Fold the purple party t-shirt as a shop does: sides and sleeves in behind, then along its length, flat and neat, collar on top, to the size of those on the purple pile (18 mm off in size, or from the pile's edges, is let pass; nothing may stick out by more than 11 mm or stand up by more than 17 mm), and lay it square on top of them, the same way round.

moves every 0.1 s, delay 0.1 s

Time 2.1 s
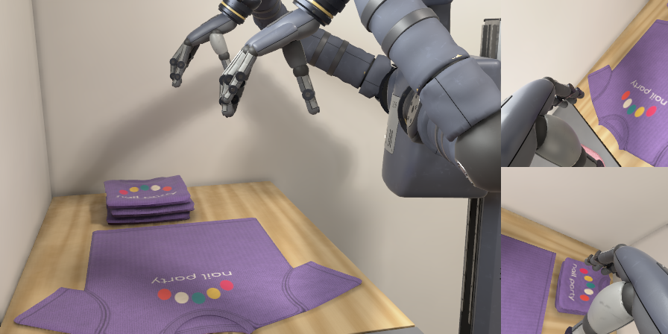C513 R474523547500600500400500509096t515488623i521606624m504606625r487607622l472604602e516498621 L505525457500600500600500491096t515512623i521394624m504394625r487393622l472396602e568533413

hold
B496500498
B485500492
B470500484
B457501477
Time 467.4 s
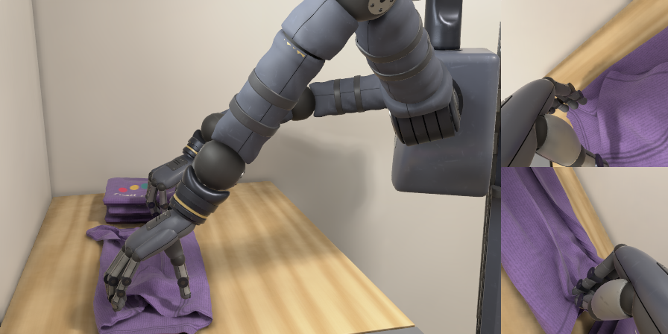C513 R449596549476597509424487436000t513542624i522550626m503550625r487547621l473549609e527545625 L460594452500600500598500520082t515501625i521405626m504404625r487402622l472401605e533485438

R501501499 L500506500
R500501499 L500505501
R500501499 L500504501500499500500
hold
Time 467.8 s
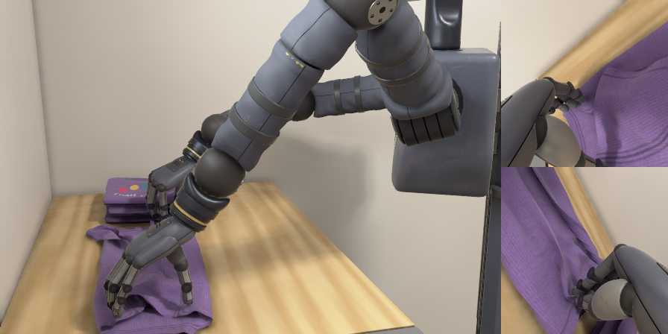C513 R449596549476597509424487436000t513542624i522550626m503550625r487547621l473549609e527545624 L460597452500600500598500520086t515504624i521403625m504402625r487402622l472401605e532487436

L500502500
L500501500
R500500500
hold
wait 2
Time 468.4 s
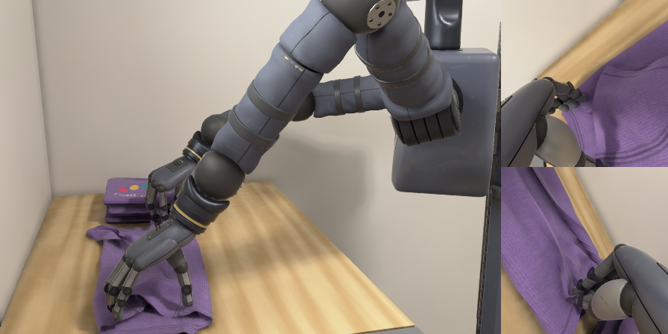C513 R449596548476597509424487436000t513542624i522550626m503550625r487547621l473549609e527545624 L460597452500600500598500521086t515504624i521403625m504402625r487402622l472401605e532488436

L500502500
L500504500
L501505500
L501504500
hold
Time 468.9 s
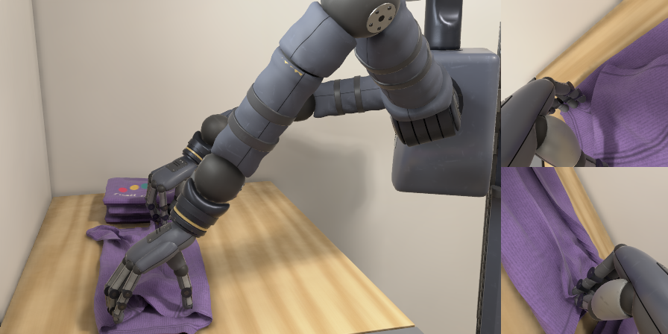C513 R449596548476597509424487436000t513542624i522550626m503550625r487547621l473549609e527545624 L460599452500600500598500521086t515504624i521403625m504402625r487402622l472401605e532490435

L500501500
hold
L500501500
L500501500
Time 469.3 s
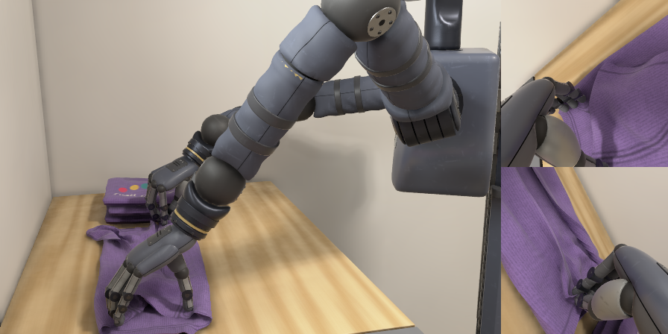C513 R449596548476597509424487436000t513542624i522550626m503550625r487547621l473549609e527545624 L460600452500600500598500521086t515504624i521403625m504402625r487402622l472401605e532491434

L500501500
L500501501
L500501501
L500501500
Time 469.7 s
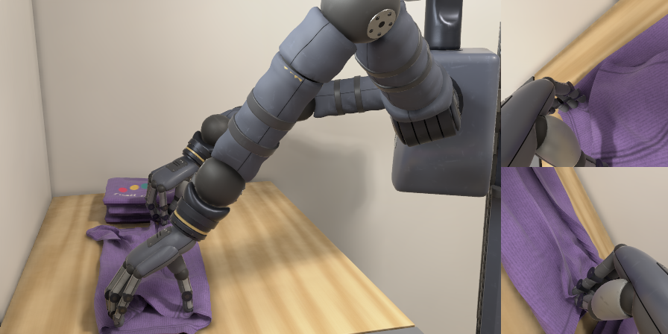C513 R449596548476597509424487436000t513542624i522550626m503550625r487547621l473549609e527545624 L460600452500600500598500521086t515504624i521403625m504402625r487402622l472401605e532491434

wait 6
L500501500
hold
L500502500
hold
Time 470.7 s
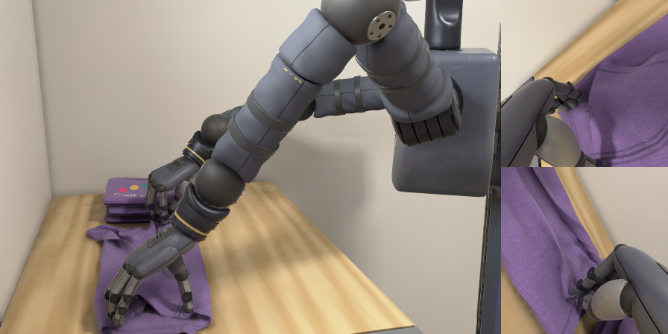C513 R450596548476597509424487436000t513542624i522550626m503550625r487547621l473549609e527545624 L460600452500600500598500521086t515504624i521403625m504403625r487402622l472401605e532492434

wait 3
Lt501507499i500494500m501492500r500493500l500495497
L500502500t501517494i500482494m501481495r500485496l500489493
Lt501523489i500475487m501477491r500484494l500484489
L500502500t499521486i500483489m500478488
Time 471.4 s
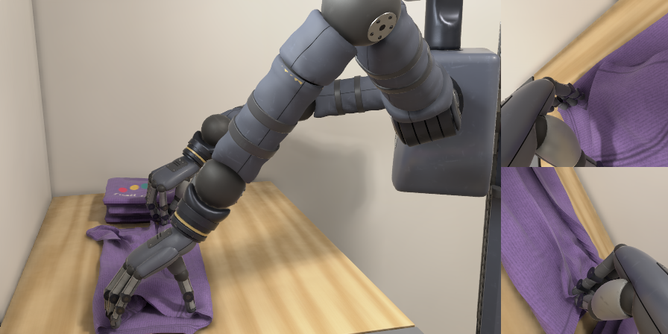C513 R450596548476597509424487436000t513542624i522550626m503550625r487547621l473549609e527545624 L460601452500600500598500521096t515512623i521393624m505394624r487394621l472396602e532492433

Lt497508494i500494495m500491494r500492495l500493494
L501501500t499499500i500501500m499501500
Lt501497502i500506503m499505502r500502502l500504503
L500501500t501491505i500510505m500507503r500505504
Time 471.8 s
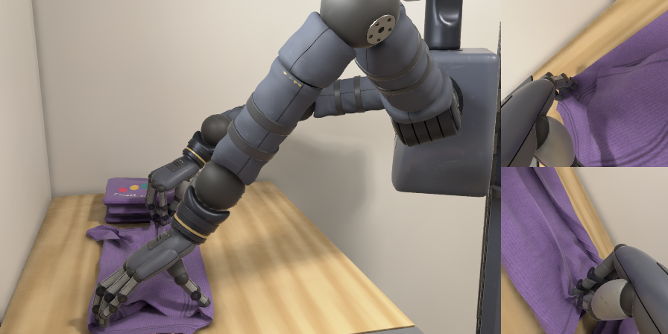C513 R449596548476597509424487436000t513542624i522550626m503550625r487547621l473549609e527545624 L460601452500600500598500521096t514529613i521379615m505376615r487381614l472385594e531493433

L500501501t501485507i500512505m500508503r500506504l499503503
L500501501t500489505i500508503m500505502r500504502l499501500
L500502500t500497501i500503501m500502501r500503502l499501500
Lt500502499i500500501m500501501r500503502l500502501
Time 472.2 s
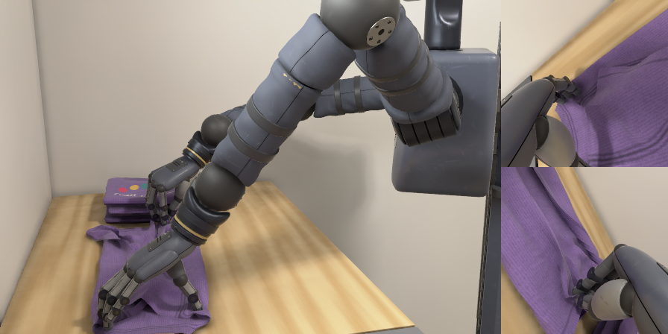C513 R449596548476597509424487436000t513542624i522550626m503550625r487547621l473549609e527545624 L460602452500600500598500521096t515517619i521391620m504385619r487387618l472391599e531493433

Lt500503499i500499501r500503501
L501503500t500502499m500501502r500503501l500502502
L501503500i500500501r500503501l500502502
Lt500501500l500502502
